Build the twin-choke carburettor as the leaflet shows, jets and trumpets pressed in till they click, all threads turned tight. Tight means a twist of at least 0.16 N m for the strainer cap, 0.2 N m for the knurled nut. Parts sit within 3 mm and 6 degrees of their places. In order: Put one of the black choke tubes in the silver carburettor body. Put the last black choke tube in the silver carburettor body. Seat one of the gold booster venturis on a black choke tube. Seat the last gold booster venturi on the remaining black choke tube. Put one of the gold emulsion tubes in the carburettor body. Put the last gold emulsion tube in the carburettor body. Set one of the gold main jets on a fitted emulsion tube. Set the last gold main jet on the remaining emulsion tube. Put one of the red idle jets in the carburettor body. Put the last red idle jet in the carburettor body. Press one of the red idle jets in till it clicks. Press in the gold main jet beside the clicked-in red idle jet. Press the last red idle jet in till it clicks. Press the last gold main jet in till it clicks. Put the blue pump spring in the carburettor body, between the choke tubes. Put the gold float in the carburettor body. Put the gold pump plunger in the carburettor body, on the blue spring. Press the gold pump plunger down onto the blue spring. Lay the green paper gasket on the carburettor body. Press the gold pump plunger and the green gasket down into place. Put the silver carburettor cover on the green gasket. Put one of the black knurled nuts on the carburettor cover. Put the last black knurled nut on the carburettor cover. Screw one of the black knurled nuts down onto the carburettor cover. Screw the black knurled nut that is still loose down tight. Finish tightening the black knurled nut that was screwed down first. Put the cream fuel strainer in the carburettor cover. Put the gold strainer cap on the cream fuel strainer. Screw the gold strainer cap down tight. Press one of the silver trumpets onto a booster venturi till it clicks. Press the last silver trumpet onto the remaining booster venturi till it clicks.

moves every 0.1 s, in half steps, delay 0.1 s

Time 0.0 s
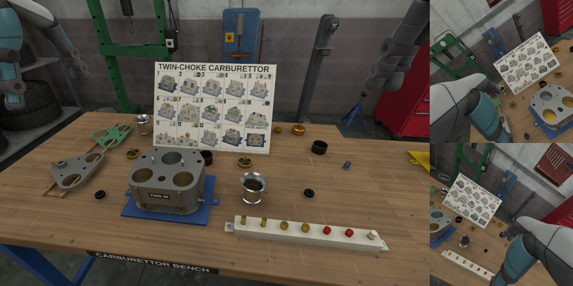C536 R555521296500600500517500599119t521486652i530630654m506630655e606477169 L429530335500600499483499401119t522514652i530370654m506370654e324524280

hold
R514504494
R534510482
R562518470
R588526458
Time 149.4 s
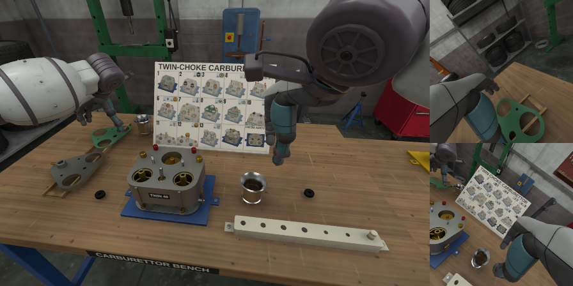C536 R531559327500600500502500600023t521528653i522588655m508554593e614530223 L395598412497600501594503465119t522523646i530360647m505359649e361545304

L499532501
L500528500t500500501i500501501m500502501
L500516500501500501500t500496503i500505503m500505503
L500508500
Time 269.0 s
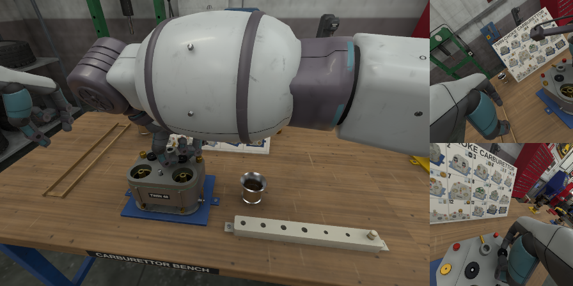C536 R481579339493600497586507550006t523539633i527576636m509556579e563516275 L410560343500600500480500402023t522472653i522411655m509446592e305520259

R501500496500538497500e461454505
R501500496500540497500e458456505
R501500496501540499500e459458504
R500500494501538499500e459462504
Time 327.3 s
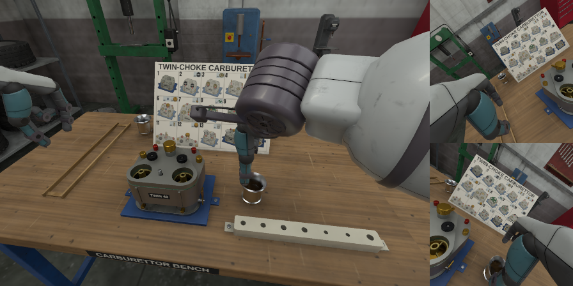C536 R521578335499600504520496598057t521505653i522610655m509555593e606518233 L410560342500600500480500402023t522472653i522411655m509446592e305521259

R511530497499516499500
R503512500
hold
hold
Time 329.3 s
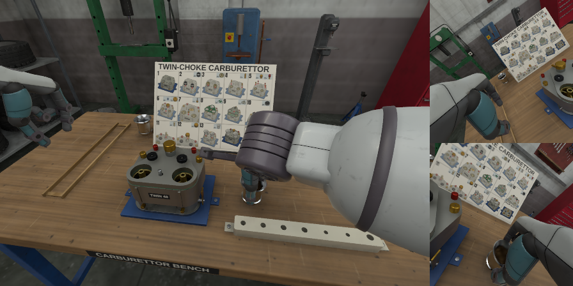C536 R526597335501600503532497595038t521518653i522597655m509555593e606526236 L410560342500600500480500402023t522472653i522411655m509446592e305521259

Rt500504500i500495500
Rt500504500i500495500
Rt500504500i500495500
Rt500504500i500495500
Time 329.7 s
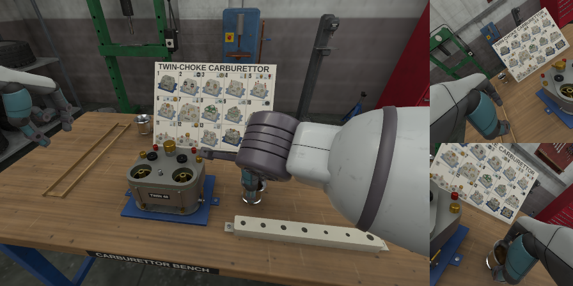C536 R526597335501600503532497595030t521522653i522591655m509555593e606526236 L410560342500600500480500402023t522472653i522411655m509446592e305521259

Rt500501500i500498500
Rt501506499i501494499m500500498
Rt501511499i501490498m500499496
R500496500t502515498i502486497
R500472500t502525495i503476494m500500496
R496442499500496500500t503533491i505468490m500500496
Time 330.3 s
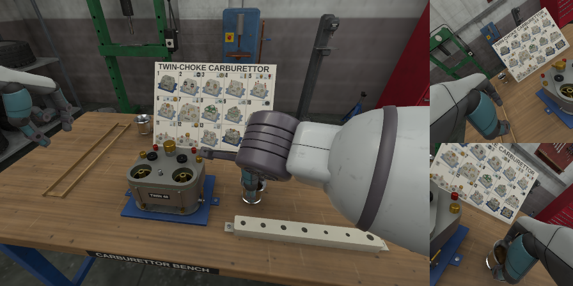C536 R526597335501600503532497595027t521524653i522589654m509554589e606526236 L410560342500600500480500402023t522472653i522411655m509446592e305521259

R480416495500492500500t503533491m500500496e493460496
R460400494500490500500t503534491i505466490m500500496e486450504
R439394491500488500500m500500496e475446516
R427398489500486500500m500500496e469450523
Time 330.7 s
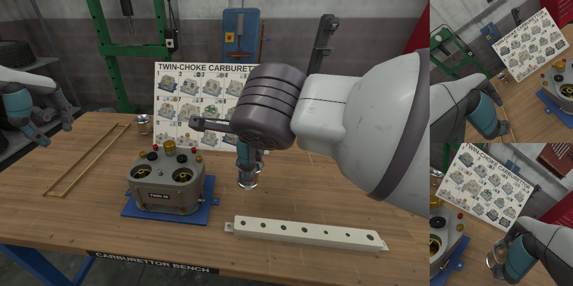C536 R520578334500600503526497596025t521525653i522588654m509554584e605519235 L411560342500600500480500402023t522472653i522411655m509446592e305521259

R423410490500488500500e465450528
R424424489500490500500i506466489m500501497e463456529
R413440487500490500500e453456538
R401456484500488500500e447462544
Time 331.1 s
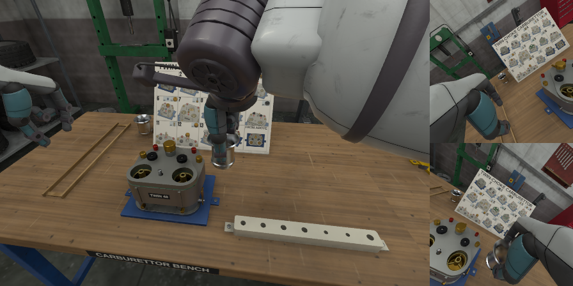C536 R504560332500600504518496598026t521525653i522588654m509555580e598509240 L410560342500600500480500402023t522472653i522411655m509446592e305521259

R403466486500488500500e449466543
R419480489499490501500e454474537
R447504493499492501500e470492527
R474532496500494500500e490512518
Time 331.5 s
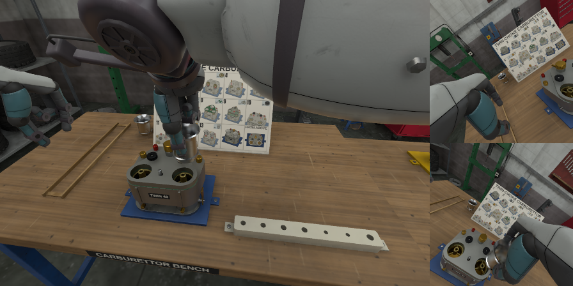C536 R485554329500600503510497599026t521525653i524588654m509555579e588501249 L410560342500600500480500402023t522472653i522411655m509446592e305521259

R493550499500494500500e502522510
R499552499t504534490m500501499
R500532500
R499510499500498503500
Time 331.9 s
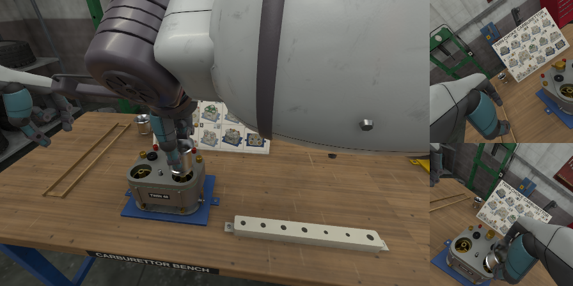C536 R483564329501600503507497600026t521525653i524588654m509556579e586505252 L411560343500600500480500402023t522472653i522411655m509446592e305521259

hold
R501500499500500500500
hold
R503506500
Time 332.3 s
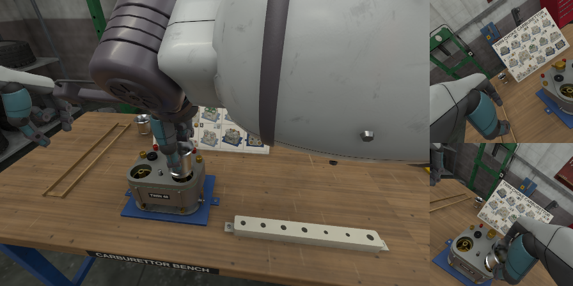C536 R483564329500600503507497600026t521525652i524588654m509556579e587506252 L410560342500600500480500402023t522472653i522411655m509446592e305521259

R503510500501500501500t505534491
R503514500
R501512499
R501510499
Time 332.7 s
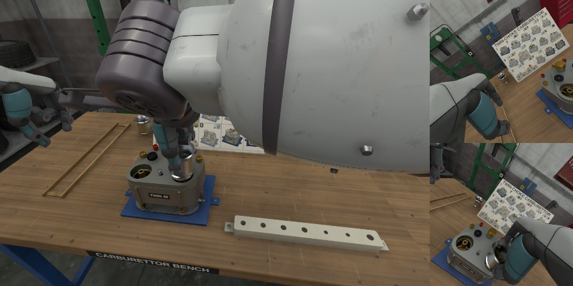C536 R483567329499600504507496600026t522525653i524588654m509556579e588507252 L410560342500600500480500402023t522472653i522411655m509446592e305521259

R500508500
R500506500
hold
hold
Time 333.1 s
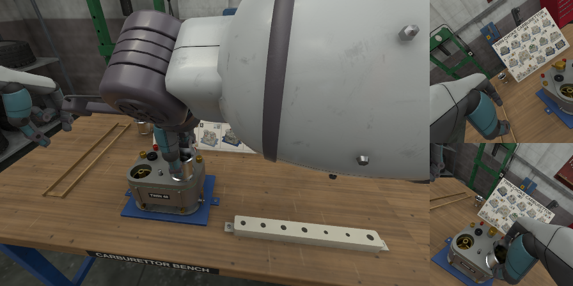C536 R483568329499600504507496600026t522525653i524588654m509556579e588508252 L410560342500600500480500402023t522472653i522411655m509446592e305521259

hold
R500510500t506545485i507456483
R497520500t506548483i507454481
R497526500t506548482i508453480
R499528499e499508504
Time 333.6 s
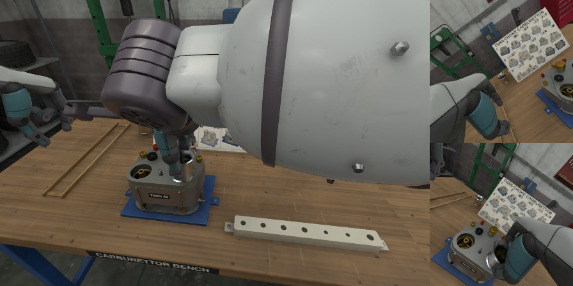C536 R483570329499600504507496600026t522526653i522588654m509556579e588509253 L410560342500600500480500402023t522472653i522411655m509446592e305521259

R500530500t505548482e501504501
Re503510503
hold
hold
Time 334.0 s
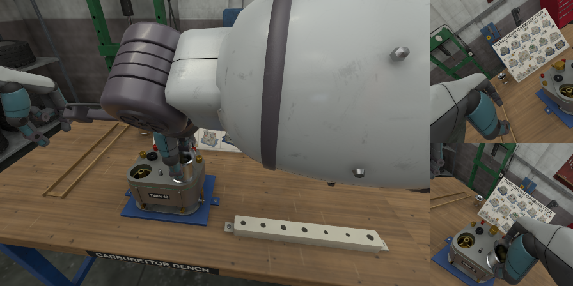C536 R483570328499600505507495600025t522527652i523589654m509556579e588509253 L410560342500600500480500402023t522472653i522411655m509446592e305521259

R499518501t505544485i508454482
R500512500t503531491i505466490
R500504500t501511498i502488498
R500498500t501500500i501500500
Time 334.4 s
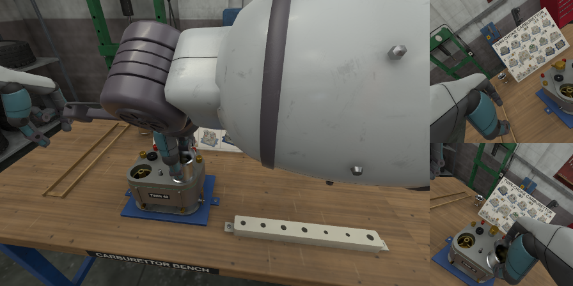C536 R483570329499600504507496600025t521527652i522589654m509556579e588509253 L410560342500600500480500402023t522472653i522411655m509446592e305521259

R500496500i500501500
Rt500500499
Rt500500499i500501500
Rt500498500i500502500
Rt500493501i500507500m500499504
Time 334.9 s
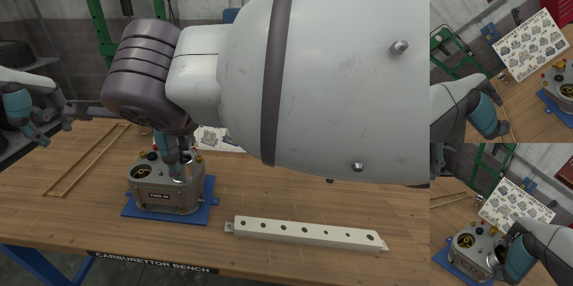C536 R483570329499600504507496600029t522524652i522592654m509556579e588509253 L410560342500600500480500402023t522472653i522411655m509446592e305521259

Rt500489501i499512500m500498509
Rt500488501i499512500m500498509
Rt500489500i499511500m500499509
Rt500493500i500506500m500500506
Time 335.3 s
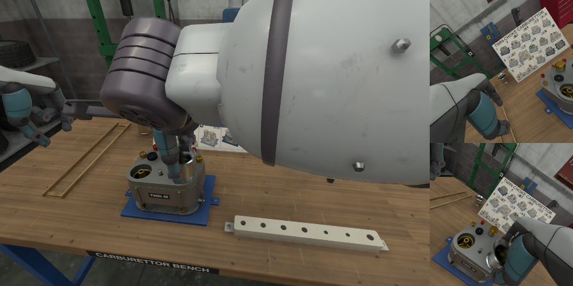C536 R483569329499600504507496600043t522515653i522603654m509554586e588509253 L410560342500600500480500402023t522472653i522411655m509446592e305521259

Ri500502500
hold
Rm500500501
hold
R500488500e498488496 L504504514500498500500t500503500i499497500
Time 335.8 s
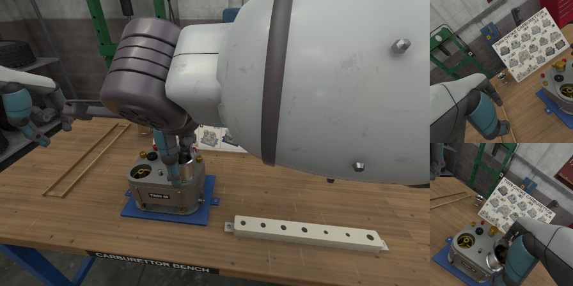C536 R483569329499600504507496600053t521508653i522608654m509554592e588509253 L410560342500600500480500402023t522472653i522411655m509446592e305521259

R500466500e500480492 L511514539500496500500t500507500i499494500
R500448500t500506500i500495500e499474489 L520524571500494500500t500510500i499491500
R501442501t500509500i500492500e499474489 L528532600500490500500t500511500i500489500
R513452501500498500500t500512500i500489500e506482484 L532536617503488500500t500512500i500489500
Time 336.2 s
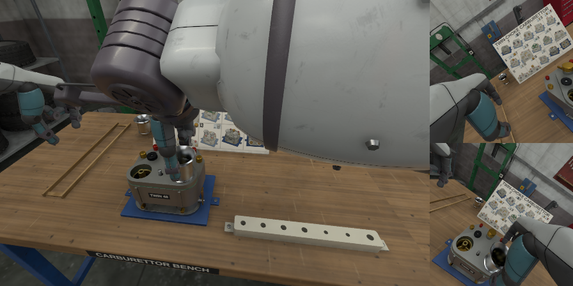C536 R483563328499600504507496600052t521508653i522607654m509554593e588506251 L412563350500600500483500401032t522478653i522406655m509446592e309521264

R534466501t500512500i500489500e521494473 L534540621503486500500t500512500i500488500
R562482499497498500500t500510500i501489500e540506458 L534540621503486500500t500510500i500491500
R593494498t500499500i500500501e559520440 L535538623504488501500
R615502498497498500500t500501500i500497500m500500499e571534427 L535540623506488500500
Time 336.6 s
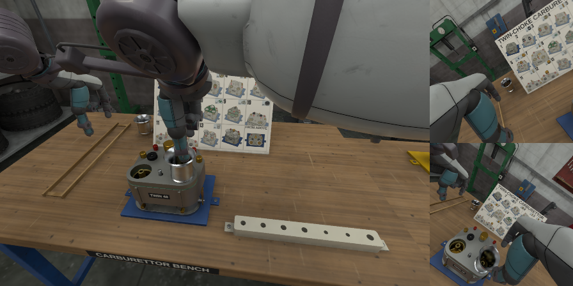C536 R490555328500600503505497600031t522522653i522594654m509554593e592504246 L419571375501600499492499400053t521492653i522392655m509446592e324520279

R622506496497496500500t500498500i500499500m499500500e571540421 L534540621506486500500
R620510497t500504500i500494499e566542420 L532540620503486500500
R616514496497498500500t500504500i500496500e555536423 L531538619503488500500
R599516497t500505500 L526538601504490501500
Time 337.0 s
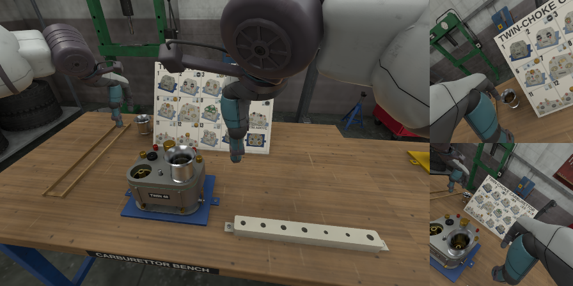C536 R515556327499600502503498600030t521522653i522591655m508554592e606511230 L427579401501600500502500400056t521495653i522390655m509446592e343522293

R572512497t500504500 L520536571506492500500
R541506499t500502500i500497500 L511526539506494500500
R515500498t500506499i501492499m501500497 L502512515
R501498499t500501500i500499500m500501501 L497502503
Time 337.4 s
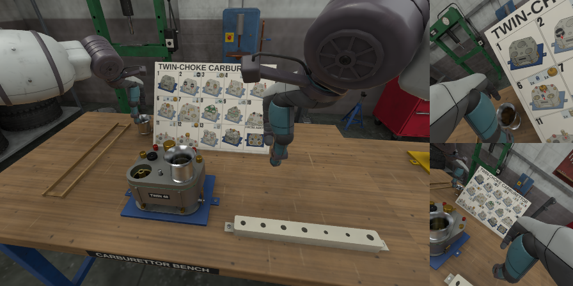C536 R531559327499600501503499600024t522527653i522589655m508554592e613517219 L431586417500600501508501400056t521495653i522390655m509446592e357527301

Ri500502500
hold
Rm500500501 L500506503
R500500500500498500500 L499514507
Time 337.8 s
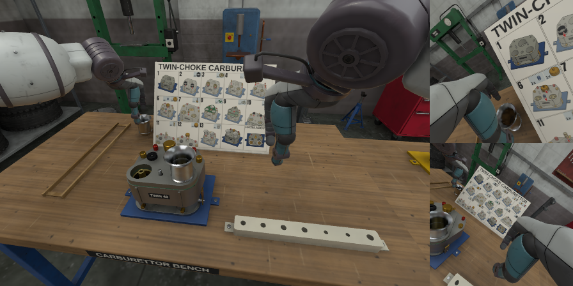C536 R531559327499600501503499600022t522528653i523588655m508555593e613517219 L431586417500600503508503400056t521495653i522390655m509446592e357527301

L497526506e504508504
L497534503e501506501
L499540501
L501540501
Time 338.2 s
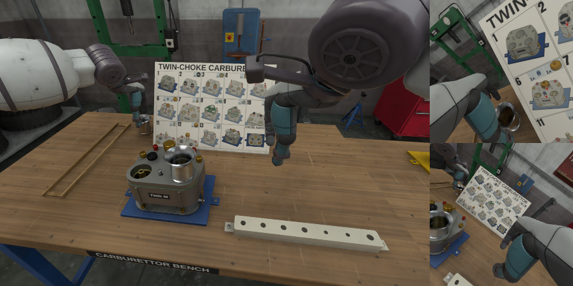C536 R531559327499600501502499600023t522528653i523588655m508554593e613518219 L431591418500600502508502400056t521495653i522390655m509446592e358529301

L500536500t500495500i500502500
L500518500t500494500i500503500
Lt500494500
Lt500495500i500503500
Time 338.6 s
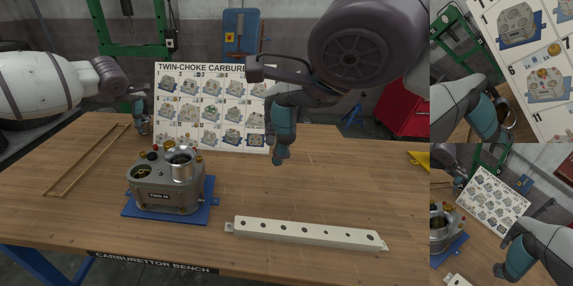C536 R531559327499600501502499600023t522528653i523589655m508554593e613517219 L431598418500600503508503400052t521491653i522391655m509446592e358532302

L500502500t500495500i500503500
Li500503500
Lt500496500i500504500
Lt500496500
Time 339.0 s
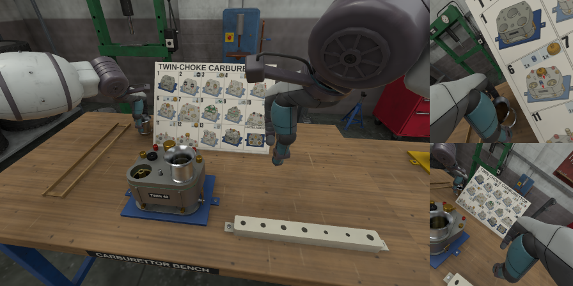C536 R531559327499600501502499600023t522528653i523589655m508554593e613517219 L431598418500600503508503400045t521486653i522395655m509446592e358532302

R500500500 Li500504500
Lt500496500i500504500
Li500504500
Lt500497500i500505500
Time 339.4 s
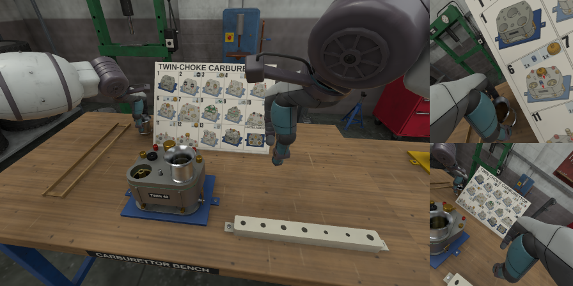C536 R531559327499600501502499600023t522528653i523589655m508554593e613517219 L431598418500600503508503400039t521482653i522399655m509446592e358532302

Lt500497500i500505500
Lt500497500i500505500
Lt500497500i500506500
Lt500497500i500506500
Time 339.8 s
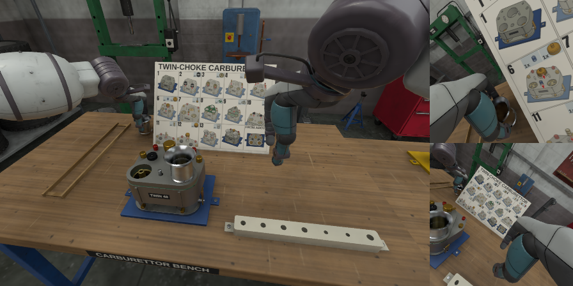C536 R531559327499600501502499600023t522528653i523589655m508554593e613517219 L431598418500600503508503400032t521478653i522405655m509446592e358532302

Lt500497500i500506500
Lt500499500i500503499
L500492500t501490499i502511498m500500498
L500474497t502477495i503522494m500500496
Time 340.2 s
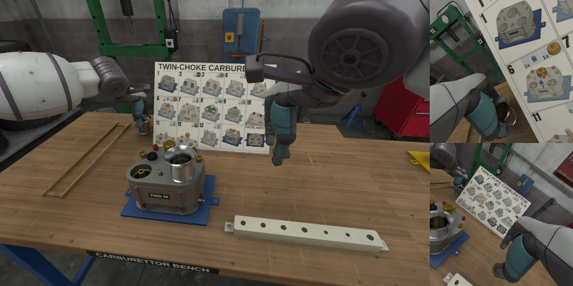C536 R531559327499600501502499600023t522528653i523589655m508554593e613517219 L431598418500600503508503400029t521477653i522410655m509446592e358532302

L499460486500502500500t503465491i505533490
Re501500499 L501454463m500500496e474472485
L501452436500504500500t503466491i505533490m500500496e453466474
L502448411500506500500m500500496e440464465
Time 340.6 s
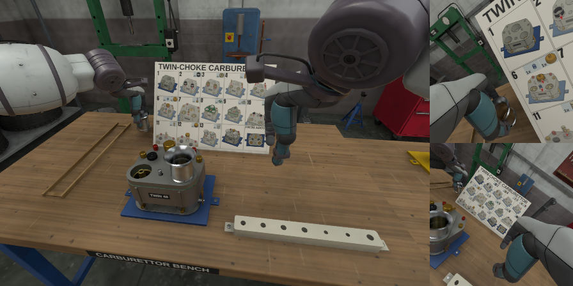C536 R531559327499600501502499600023t522528653i523589655m508554593e613517219 L431592415500600503507503400025t521474653i522412654m509446588e355529300

L500446395499508501500m500500496e432466459
L505446389497508500500e438468458
L512444390497508500500m500500496
L518446393497508500500
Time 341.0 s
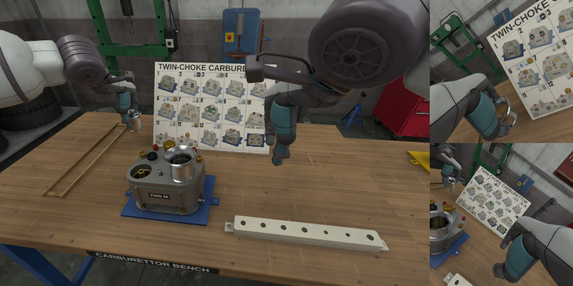C536 R531559327499600501502499600023t522528653i523589655m508554593e613518219 L431580394500600504502504400025t521474653i522412654m509446583e341522292

L522444394497508500500e466472469
L528444394497506500500m500499498e474464472
L534444393496506502500
L541446397496508502500
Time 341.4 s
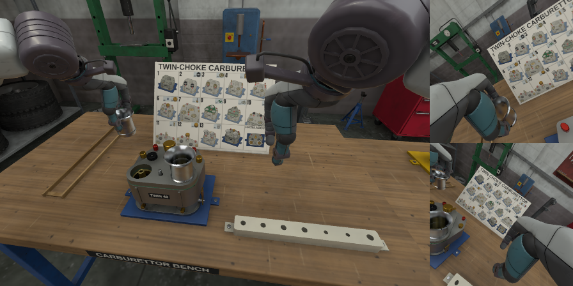C536 R531559327499600501502499600023t522528653i523589655m508554593e613517219 L435569372500600504497504400025t521474653i522412654m509446580e333516285

L548448401497508500500e501470490
L557452403497508500500e514462496
L563454406497508500500e523460502
L564456410497506500500e529478513
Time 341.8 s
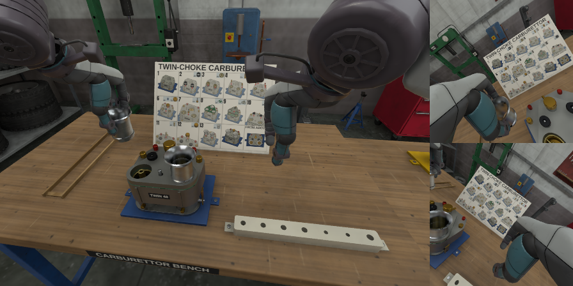C536 R531559327499600501502499600023t522528653i523589655m508554593e613517219 L445558350500600503492503400026t521474653i522412654m509445579e333509283

L556468422497506500500e531496519
L545488441497506500500e524504518
L528518463497506500500e515508513
L516552479497506500500e506518511
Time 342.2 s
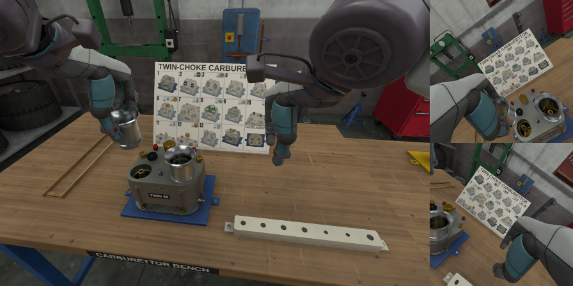C536 R531559327499600501502499600023t522528653i523589655m508554593e613517219 L456552334500600503487503401026t521474653i522412654m509445579e338507285

L507566493
L501562499500504500500
L500542500
hold
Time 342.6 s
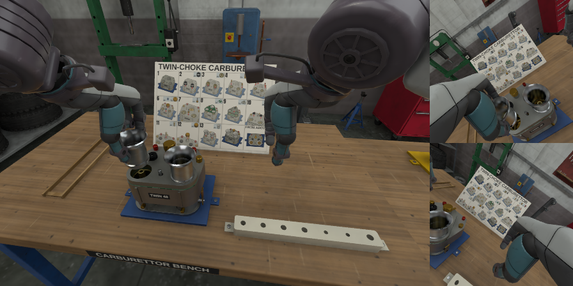C536 R531559327499600501502499600023t522528653i523589655m508554593e613517219 L458563331500600502484502401026t521474653i522412654m509445579e338512287

hold
hold
L500500500
hold
